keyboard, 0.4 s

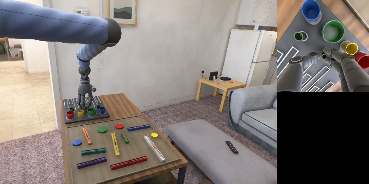R -336 567 1152, 0 100 -3, -48 -3 -88, 4, tips 0 -14 176, 15 11 178, -15 14 178. Base. Camera 616, 2 35 94, 100 -5 0

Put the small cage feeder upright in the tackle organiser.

> f2 x4 thumb 0 -3 2 index 0 2 1 middle 0 4 2
